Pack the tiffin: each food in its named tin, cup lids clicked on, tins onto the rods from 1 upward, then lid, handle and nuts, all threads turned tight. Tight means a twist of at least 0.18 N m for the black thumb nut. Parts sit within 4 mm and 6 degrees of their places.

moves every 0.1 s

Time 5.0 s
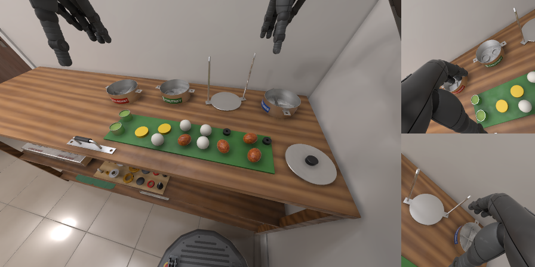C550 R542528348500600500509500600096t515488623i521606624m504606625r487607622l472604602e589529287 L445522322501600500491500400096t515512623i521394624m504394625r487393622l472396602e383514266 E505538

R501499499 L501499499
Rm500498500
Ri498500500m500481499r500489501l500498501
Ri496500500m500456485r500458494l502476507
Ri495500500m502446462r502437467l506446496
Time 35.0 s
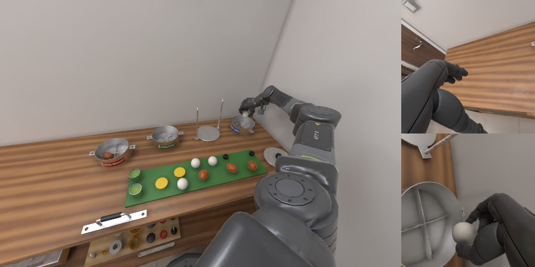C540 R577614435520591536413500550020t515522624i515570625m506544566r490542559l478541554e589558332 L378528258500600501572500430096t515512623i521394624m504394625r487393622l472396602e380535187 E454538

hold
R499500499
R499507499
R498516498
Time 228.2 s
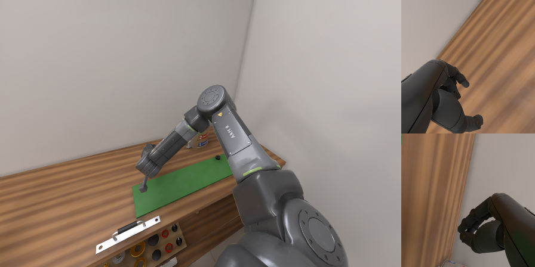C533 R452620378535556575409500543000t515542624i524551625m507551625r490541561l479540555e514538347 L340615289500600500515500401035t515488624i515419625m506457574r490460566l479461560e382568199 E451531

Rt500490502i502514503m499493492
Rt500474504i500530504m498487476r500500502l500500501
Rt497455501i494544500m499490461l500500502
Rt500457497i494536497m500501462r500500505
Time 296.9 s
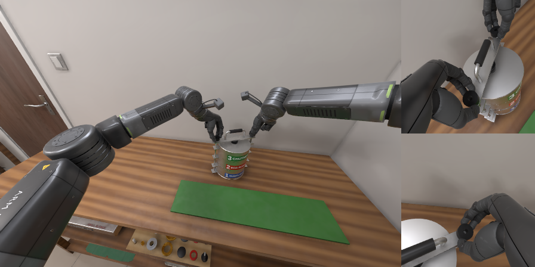C533 R559584378481597515562500578022t514529624i524566625m506566625r490540558l479540553e596519287 L516584369518597484437498422023t516472624i523434625m506434625r490460558l479460553e433552309 E499529

R499498499500531500500t503504499i499498499m500499499e496534522 L501499500500530499500r500499499l500499499
R500499499500515500500t503503499m500500499r499502500l500500501 L500499499501515499500t499492498r500498499
R500499499500504500500t503503499i500499500m500501500r499501502l500500502 Lt499488497i500503499m500504499
Rt503506499m500500501 Lt499485496i500504499m500505499
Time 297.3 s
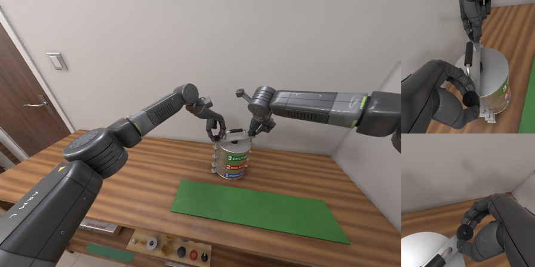C533 R559584378486597520581500558024t515527624i523566625m506566624r490542558l478541553e595528292 L516584369514597479418500443023t515472624i523434625m506434625r490458557l478459552e439554309 E499529

Rt502510498i500497500m500497500r500500501
R500499499500497500500t501504499i500498499m500498499 L499499500500497500500t500494499i500502500m500503499
R500499500500492500500t500499500i500500499m500500499r500500499l500500499 L499499500500492501500t500501500i500499500m500500499
R500498500500481500500t500498500i500501500m500502500 L499499499500481501500t500502500m500499500
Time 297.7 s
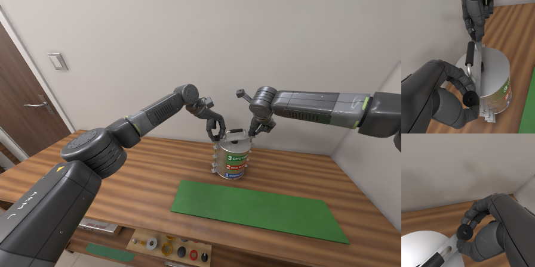C533 R559584378485597519578500562024t515527624i524566625m506566624r490542559l478541554e597528291 L516584369514597480421499438024t515473624i524434625m506433625r490457556l478459552e438554309 E499529

R501498500500469500500t500498500i500502500m500503500 L498499498500468500500t500502500i500498500m500498500
R501499500500461500500i500502500 L498499497500461500500i500498500e481481496
R501499500500459500500e520506486 L499499496500459500500
R500499500500460500500t500499500r500500501l501500501e513504490 L499498497500460500500t501501500r500500501e503491499
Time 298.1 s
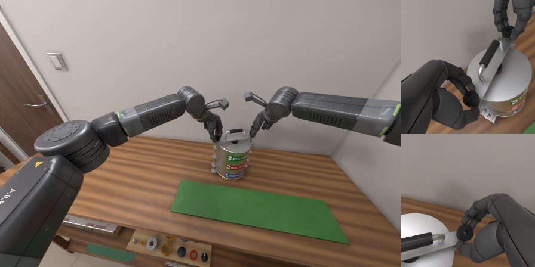C533 R560584378478597508536500593028t515525624i524568625m506569624r490542558l478541553e606531285 L516584368522597490463499407028t515475624i524432625m506432625r490457556l478459552e430547307 E499529

R499498501500461501500i500501500r500499503l500500502 L498499497500461500500i500499500r500501502l500501501e512502502
R499499501500462501500r500498503 L499499498500461500500t500501500m500499500r500502503
R499499501501462500500m500501501r500498503l500500502 L500499498500462500500i500499500r500503504l500502505
R499499500500462500500r500499503l501498503e492515512 L500498497500462500500r500501506
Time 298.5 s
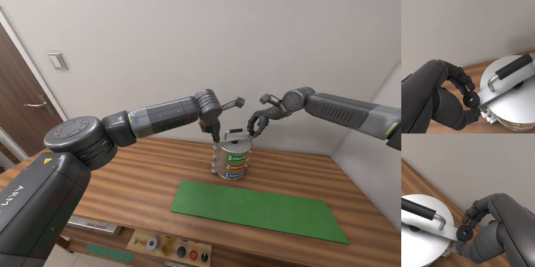C533 R559584378476597495480501598030t515524624i524569625m506569625r490540562l478541555e609538286 L516584368524597504519499402029t515475624i524431625m506431625r491460560l478460554e437546308 E499529

R499500500500462500500l501498503e480503519 L499499497500462500500t500501500
R497499500500461500500i500501500r500500502l501499503e469496523 L499498497500461500500r500499503l501500502
R496497499501464500500 L500499497500465500500r500500502l501500502
R497496499502478501500r500501501 L500499497500479500500
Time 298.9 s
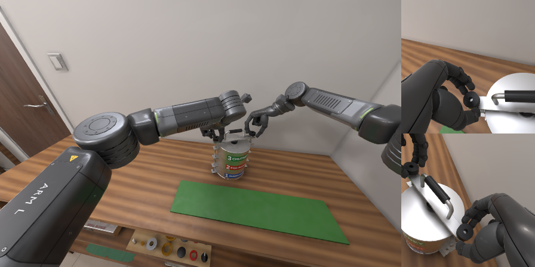C533 R559584378483597482432501573031t515524624i524570625m506570625r490539565l479539559e598538294 L516584368519597516568499427030t515476624i524431625m506431625r491460565l479461558e453543307 E499529

Rr500501501l500500501 L499500498500492500500l500500502
R499498498500499500500 Ll500500501
hold
hold
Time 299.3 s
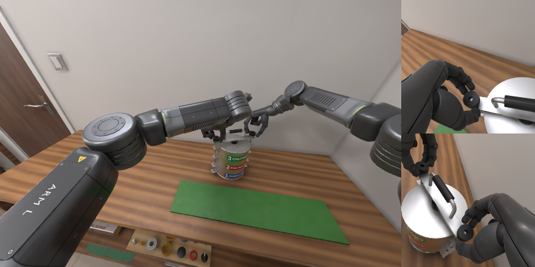C533 R559584378483597482427500568031t515524624i524570625m506570625r490540566l479539560e596538296 L516584368517597518573499432030t515476624i524431625m506431625r491460566l479461559e455544307 E499529

R499499500500505499500t500503500i500498500m500497500 L499499499500506500500t500497500i500502500m500503500
R499499500500512499500t500504500i500497500m500496500e507490492 L499500499500513500500t500496500m500502500
R500498498500526500500i500497500 L498499500500526500500t501481495i499509498m500508497r499500498l500500498
R500498497501539500500t500504499i500501500m500499499 L498499500500539500500t500498500i500502500m500502500r499500501l500500501e460505503
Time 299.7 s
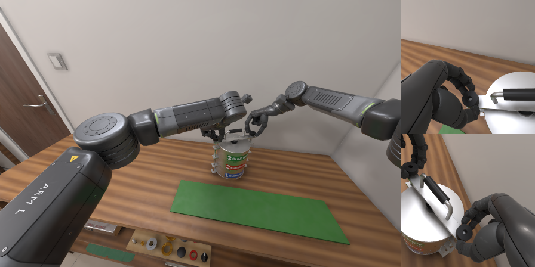C533 R559584378481597485442501581026t515526625i524567625m506566625r490540566l479539560e599533291 L516584368520597513558499418023t516472624i524434625m506433625r490460565l479461559e448544307 E499529

R499498496501541500500t501512497i499497499m500496498r500500498l500500498 L497498501500541500500t500491498i499503499m500505499r500500499l500500499
R497498497500535500500t502518494i499493498m500493497r500500497l501500497 L497498501500535499500t501480494i499509498m500510497r500499498l500499498
R497498499500530500500t503520494i499491498m500491497r500500497 L498498501500529499500t501474490i498512496m499512495r500500497l501500497e480507500
R498498499500528500500t505520493m500491496r500500497l501501497e485475494 L498498501500527499500t501478492i499510497m499511496r500500497l501499497
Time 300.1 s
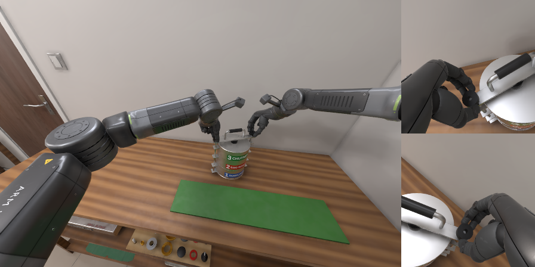C533 R559584378476597497492501600021t513529623i523566624m506565624r490540563l479539557e598517283 L516584368524597501508499400021t516471624i524435625m506434625r490460563l479461557e435547308 E499529

R498498498500528500500t505521493i499492498m500490496r500500497e493490497 L498498501500528499500t500482494i499508498m500509497r500500497e487504499
R498498499500529500500t505519494m500491497r500500497l500500498e497499501 L499498501500529500500t499485496i499507499r500500497l501499498
R497498499500529499500t505517495i499492498r500501497l500500498e497503505 L499498501500529500500t499488497i499506499m500506498r500500497l500500498
R497498499500530499500t505514496i499494498m500493498l500500498e497508509 L499499501500529499500t498492498i499503499m500505499l500500498e500507501
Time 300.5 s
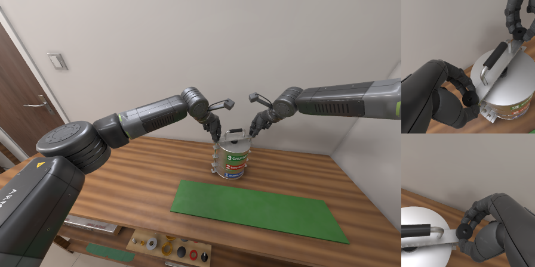C533 R559584378477597507533501594021t513530623i524566625m506564624r490540559l479540554e597515283 L516584369522597491466499406022t516471624i524435625m506434625r490460560l479460554e430550308 E499529

R497498499500533499500t505512497i499495499m500495498r500501498l500501498e497516514 L499499501500533499500t498495499i500501500m500503500r500499497l500500498
R496498500500537499500t504510498i499497500m500496499r500501498l500501498e496527521 L500499501500537500500t498497499i501500500m500502500r500499499l500499499
R497498500501539500500t504508498e495538527 L500499501500538500500r500498500
R498498500501526500500i500497499m500497499r500501499l500501499e496531520 L500499500500526499500t498497499m500501499r500499502l500500502
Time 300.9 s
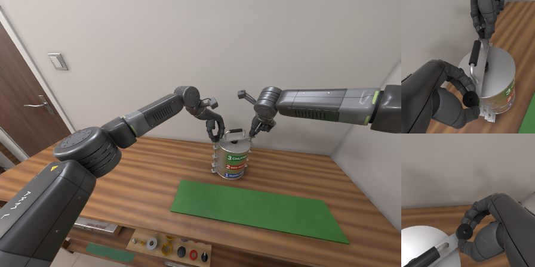C533 R559584378484597518576500566022t513529624i523567625m506565625r490541557l478541552e596525290 L516584369515597480424499435024t515473624i524434625m506434626r490459558l478459552e437554309 E499529

R499498500500511500500t504506499i500498499r499501499 Lt498497499i499500500r500500503
Rt504506499i500499499m500498499 Li499500500l501501503
Rt504508498m500497499r500501500 Lt499493499i499502500m500502500
Rt504509498i500497500m500496499 Lt499491498i500503499m500504499r500500499l500500499
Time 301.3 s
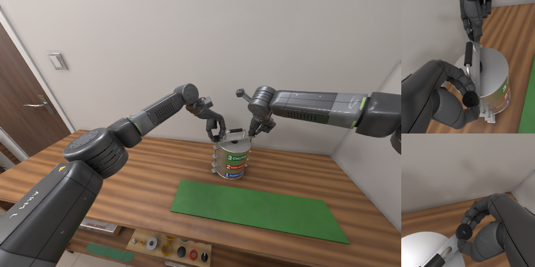C533 R559584378486597520581500558023t514528624i523567625m506565625r490543556l478542551e596528292 L516584369514597479418499442023t515473624i524435625m506434625r490459561l479460555e439554309 E499529

Rt504512497i499495499m500495498 Lt499492498m500503499r500500497
R499498500500498500500t502506499i500497500m500497499 L499499499501498500500t499496499i500501499m500502499r500500499l500500499
R499498501500493500500t500501500i500500499m500500499 L498499499501493500500t499500500i499500500m500499500r500500501l501500501
R499498501500484500500t500499500i500501500m500501500 L498499499500484500500t500501500i500499500
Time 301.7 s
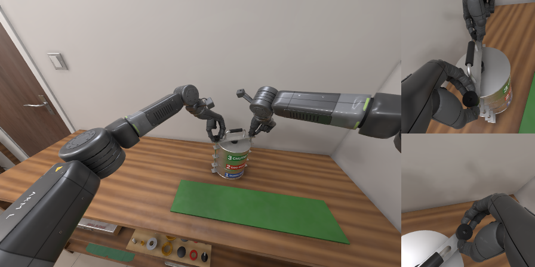C533 R559584378484597519577500564024t514527624i524567625m506565624r490543556l478542551e597528291 L516584369515597481423500436025t515474624i523434625m506433625r490459560l479460555e437554309 E499529

R499498501500471500500t500498500i500502500m500502500 L498499499500471501500t500502500i500498501m500498500r500500501l500500501
R500498501500462499500i500503500m500502500e524507485 L498499497500462501500t500502500i500497500m500497500
R501499500500459500500i500501500e519501485 L498498496500460500500t500502500
R501498500500460500500i500499500m500501500 L498498496500460499500i500497500r500500502l500500501e500489499
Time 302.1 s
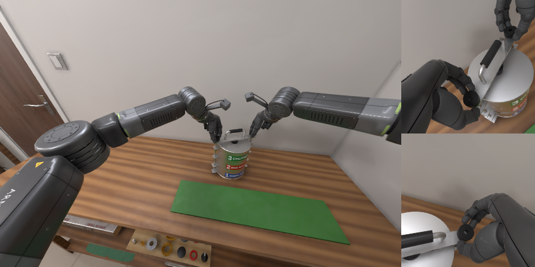C533 R559584378477597507532500595028t514526624i524569625m506568624r490543556l478542551e605530285 L516584369522597491467499406030t515476624i524431625m506430625r491459561l478460555e430549308 E499529

R500498501500461500500i500498500 L499499497500460499500i500498500l501501502e510498501
R500499501500462500500t500498500i500499500m500502500r500498504l501498502 L500499498500461499500l501501503
R500499501500462500500i500501500l501498503 L500499498500462500500r499500502
R500500501500462500500t501499500r500499504e493515511 L499499497500462500500l500500502
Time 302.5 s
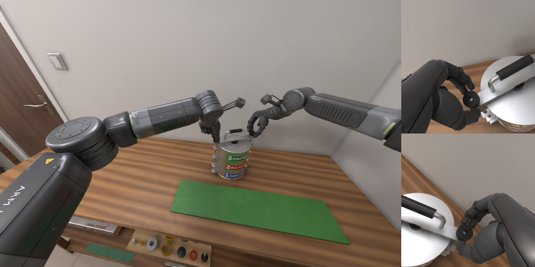C533 R560584379477597493477501597030t514524624i524568625m506569625r490541560l479540554e609538286 L516584369524597505523499403031t515476624i524430625m506430625r490459563l479461558e436546308 E499529

R498500500500461500500r500499504l500499502e482506518 L499498497500461500500r500500502
R497499500500461500500t501500500r500499504e471498522 L499498497500461500500l500500501
R496498499501462500500i500501500m500500501l500500502e463494525 L500499497500463500500
R497495499502475501500r500500502l500500502e473496516 L500499498500476500500r500501501
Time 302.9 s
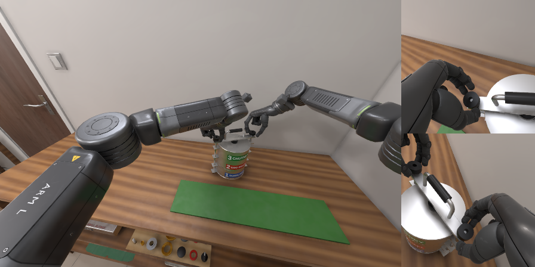C533 R559584378483597483430501571030t515524624i524569625m506570625r490540564l479539556e598538294 L516584368518597517570499428031t515476624i524430625m506430625r490459565l479461559e452544307 E499529

R498496498r500500502 L499499498499491500500
Rl500500502
L500499498500500500500
Rl500500502 L500499498
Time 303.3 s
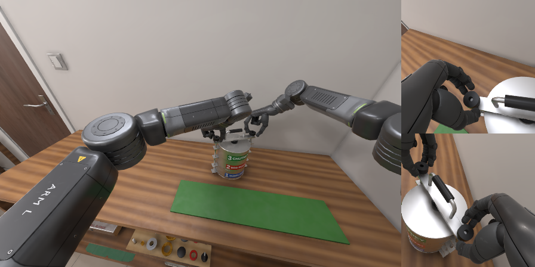C533 R559584378483597482427500569030t515524624i524570625m506570625r490540566l478539558e595537295 L516584368517597517573499431031t515476624i524430625m506430625r490460566l479461559e455544307 E499529

hold
hold
hold
R498499500500504500500t500504501i500497501m500496500 L498499499500505500500t500496500i500504500m500504500
R498499501500511500500 L498499500500512500500t501489497i500505499m500505498r500500499l500500499
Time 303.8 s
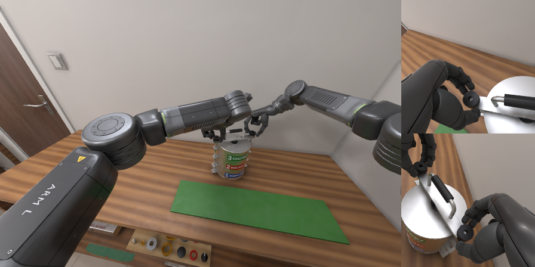C533 R559584379483597482429500570029t515525624i524569625m506569626r490540566l478539559e596537295 L516584368518597517571499429030t515476624i524431625m506431625r490460566l479461559e454544307 E499529

R499499500500525499500t500501500i500501500m500499500 L498499501500525500500t500498500i500501500m500502500r500500501l500500501
R500498498500538499500t500502499i500498500m500499500 L498499501500538500500t500495499i500502500m500502500r500500501l501500500
R498498496501540500500t500503499 L497498500500540500500t501484496i499507499m500508498r500500498l500500498e461504501
R497499497501534500500t501504499 L497498500500534499500t502472490i498513496m500513495l501500497
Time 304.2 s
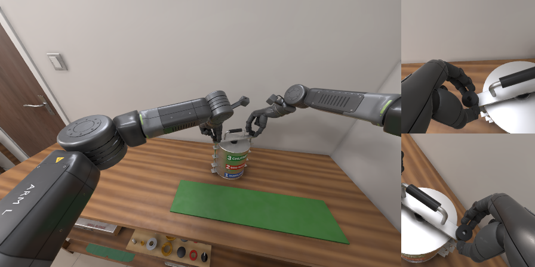C533 R559584379477597492469500595026t514526625i524567626m506566626r490540566l478539559e601526286 L516584368523597507531499405023t517472624i524434625m506434625r490460566l479461559e440545308 E499529

R499499498500530500500 L497498501500530499500t501474491r500500497
R500499498500528500500e486476494 L497498501500528499500t499479493i499510497m500511496r500500497l501499497
R499498498500528500500t502504500e493489497 L497498501500528500500t498485495i499507498m500509497r500500497e485505499
R498499498500529500500e498498500 L498498501500529500500t497488497i499505499m500507498r500500497l500500498
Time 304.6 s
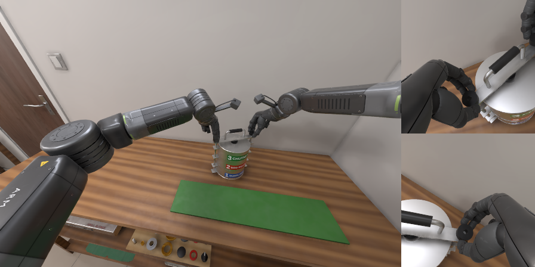C533 R559584378476597502511501599024t513527624i524566626m506566626r490540566l478539559e597515283 L516584368524597496488499401021t517471624i524435625m507434625r490460561l479460555e432548308 E499529

R497498498500530500500t503504500e498503504 L498498501500529499500t496492498i500503500m500505499r500500497l500500498
R497498499500530500500i500499499e497508508 L499498501500530499500t496494499i500502500m500504499l500500498e499507500
R497499499500532499500e497515513 L499499502500532499500t497495499i500501500m500503499r500499498l500499498
R497499499500536499500t504504499m500499499e496525520 L499498502500536499500t498496499l500499499
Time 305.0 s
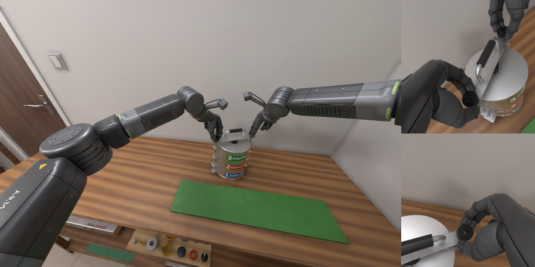C533 R559584378479597512553501585024t514527625i524567625m506567626r490540566l478539559e596518285 L516584369520597486446498416023t515472625i524435625m507434625r491460558l479460553e431551308 E499529

R497499500500539500500e496538526 L499499501500538499500t498497499i500499500m500502499r499498501l500500501
R499498500500529500500i500498500e496535522 L500499501501528499500t498498499r499499502l500500502
R501498499500513500500m500497499 L500498499501512499500r500500503l500501503
Ri500500501 Lt499497499r500501503
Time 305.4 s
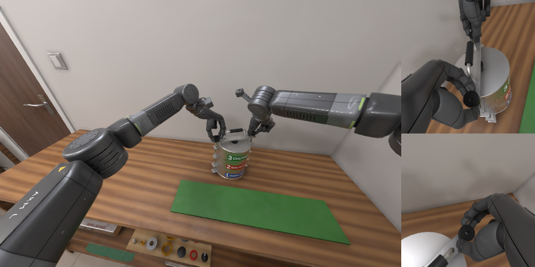C533 R559584378485597520581500559024t516527624i524565625m506567625r490540566l478539559e596529292 L516584369514597480418499442024t515473624i524434625m507435625r490459560l478460554e439554309 E499529

R500498498i500501500m500497499 L499498498t500493499i499502500
Rt501503499i500502500m500498499 Lt500494499i499502499m500502499r500500499l501500500
R500499499500497500500t501499499i500504499m500502499 L499499499500497500500t500498500i500501500m500501500r500500499l500500499
R500499500500492500500i500504500 L499499499500491500500t500501500i501499500m500499500
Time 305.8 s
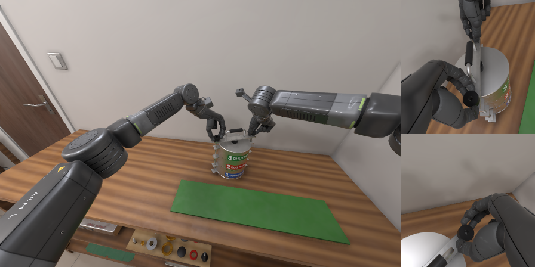C533 R559584378485597520580500560026t517527624i524567625m506567625r490540566l478539559e596529292 L516584369514597480419500441023t515473624i524434625m507434625r490459561l479460555e439554309 E499529

R500498500500480500500t500498500m501502500 L499498498500480501500t500502500i501498500
R500498500500467500500m500502501 L498499498500467500500t500502500i500497500m500498500
R501498499500460500500t499499500e522501484 L498499497500461500500t500502500m500498500
R501499500500460500500t498499500e515495485 L499499496500460500500i500498500m500498500l500500501
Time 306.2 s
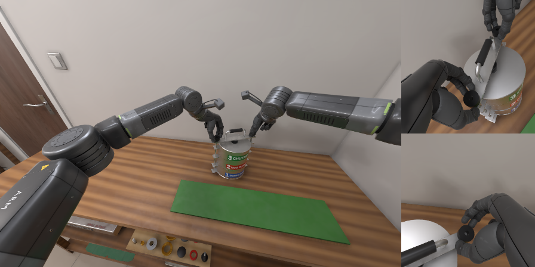C533 R559584378479597511548501587030t517525624i524570625m506570625r490540566l478539559e604530287 L516584369520597487451499413028t514475624i524431625m507432625r490459561l478460555e431551308 E499529

R500498501501461500500 L499498497500460500500i500499500m500498500r500500502l500500502
R500499501500461500500 L498499498500460499500t501501500l501501502
R500499501500461500500 L499499498500461499500r500501503l501501502
R499499501501462500500 L500499498500462500500r500500502l501500502
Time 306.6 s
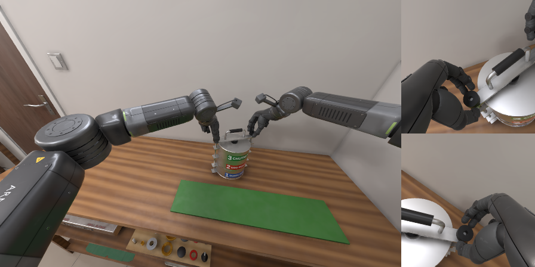C533 R559584379476597497493501600031t515524624i524570625m506570625r490540566l478539559e608535285 L516584369524597501507499400031t515476624i524430625m507430625r490460563l479461557e434544307 E499529

R499499500500462500500e491515513 L500498497500462500500r500500502
R498499500500462500500e479504520 L499499497500462500500r500500502l500500502
R497499500500461500500e467496524 L499498497500461500500
R497499499501467500500e466494521 L499499497500465500500l500500501
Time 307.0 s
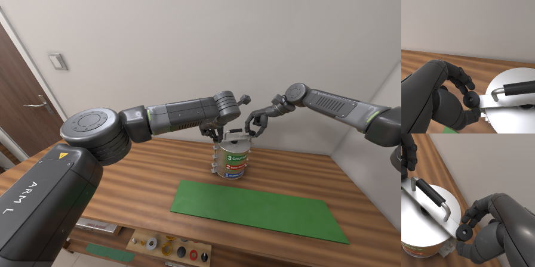C533 R559585379481597484441502581031t515524624i524570625m506570625r490540566l478539559e600538293 L516584368520597514559499420031t515476624i524430625m507430625r490460566l479461559e449541307 E499529

R497495499502481501500 L500499498500480500500
L500499498
hold
hold
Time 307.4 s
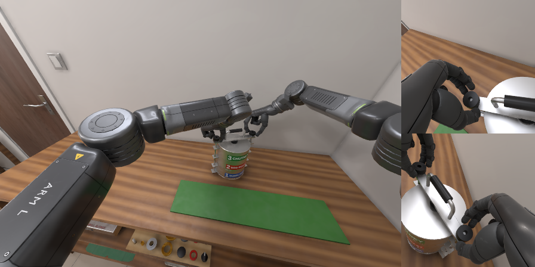C533 R559584379483597483428500570031t515524624i524570625m506570625r490540566l478539559e595537295 L516584368517597517573499431031t515476624i524430625m507430625r490460566l479461560e455541306 E499529

hold
R499500498500505500500i500499500m500499500 L499499499500505500500t500499500i500501500m500501500
R499500498500512500500 L499499500500512500500m499500500
R500498497500525499500t501512498i499494499m500494498r500500499 L498499500500525500500t501487498i499506499m499505499r500500499l500500499
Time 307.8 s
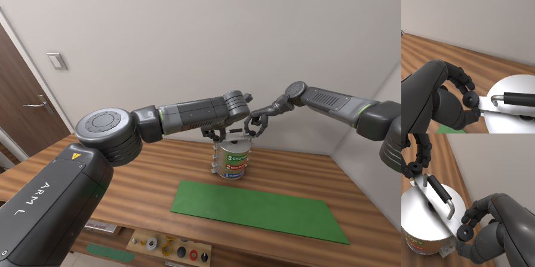C533 R559584379481597484435500576030t515524624i524569625m506569625r490540566l478539559e598536293 L516584368518597516567499425030t515476624i524431625m506431625r490460566l479461560e452541306 E499529

R500498497500538499500t500501500i500498500m500498500r499500500 L497499500500538500500t500498500i500502500m500502500r500500501l501500500
R499498497501540500500t500504499i500497499m500498499 L496499500500540499500t500493498i499504499m500503499r500499500e460506502
R498498497501534500500t502516495i499491497m500493497r500501498l501500498 L496499501500534499500t500483495i499507498m500507498r500500497l500499498e469506500
R498499498500530500500t504529489i498486495m499487494r500500497 L498499501500530499500t501477492i499510497m500510496r500500497l501500497
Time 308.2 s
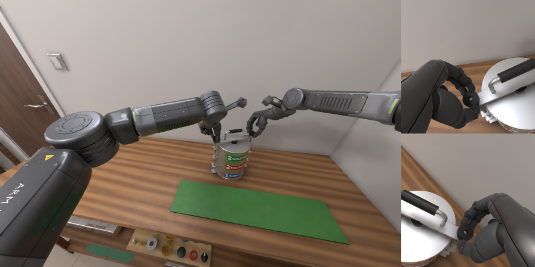C533 R559585379477597496482500598023t513528623i524566625m506566624r490540565l478539559e601521285 L516584369524597504519499402022t516471624i523434625m506434624r490459565l479461559e437543308 E499529

R499499498500528500500t505529489i498486496m499486495l501501497e485477495 L498499501500528500500t500479493m500509497r500500497l501500497
R499498498500528500500t506529489i498486496r500500497e494491498 L498498501500528500500i499510497r500500497l501500498e486506500
R499498499500529500500t506527490r500500497l501501498e498500501 L499498501500528500500t500482495i498509498l500500498
R498498499500530500500t505523492i498487496m500489496r500500497l500500498e497504505 L499499502500529499500t500484495i498508498m500507498r500500497l500500498
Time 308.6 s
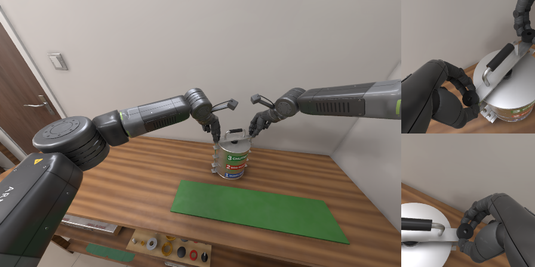C533 R559584378477597505523500597020t514530623i524565625m505565624r490540561l479540555e597515283 L516584368523597494478499402021t516471624i524435625m506434624r490460561l479461555e431546307 E499529

R498499499500530500500t504517495i498491498m500493498r500500497l500500498e497509509 L499499501500530499500t499486496i499506498m500506498l500500498
R498499499500531500500t504513497i499494499m501496499l500500498e497514513 L499498501500531499500t499489497i500504499m500504499r500499497l500499498
R497499499500532500500t503509498i499496499m501497499r500501497l500501498e497522518 L500499501500532500500t499491498i500503499m500503499l500499498
R497499499500533500500t503506499i499497499m500499499l500501498e496532523 L500499501500532500500t499493498r499499498l500499498
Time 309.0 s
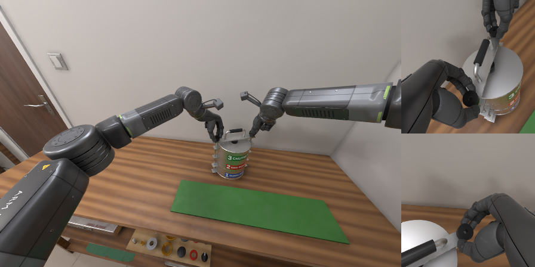C533 R559584378482597515563500577022t514528624i524566625m506566625r490540558l478540553e596520287 L516584369518597484437499422022t516472624i524435625m506434625r490459558l479460553e433552309 E499529

R498499499500530500500t503503500i500499500m500499500r500501499e496537523 L500498501500529500500t499494499i499502500m500502500r499499498
R499499499500518500500t503504499r500502500e497526515 L500499500500517499500l500499499
Rt503508498i500497499m500497499 Lt498492498r500498499
Rr500501499 L499498499501501500500t498493499i500501500m500500499
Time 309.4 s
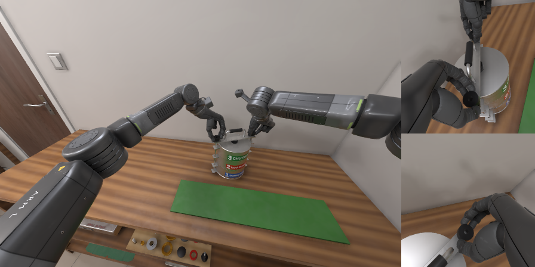C533 R559584378487597520582499557023t515528624i524566625m506566625r490542557l478541551e595530293 L516584369514597479419499442023t516473625i523435625m506434625r490458556l478459551e439554309 E499529

R499499499499501501500t502510498i499495499m500495499l500501500 Lt498495499r500499501l500500501
Rt502512497i499494499m500494498 Lt498497499i500500499m500500499r500501502l501501502
Rt502514497i499493499m500493498r499501499 L499499499m500500501r500501503l501501503
Rt502512497i499494498m500494498 Lm500500501r500501503
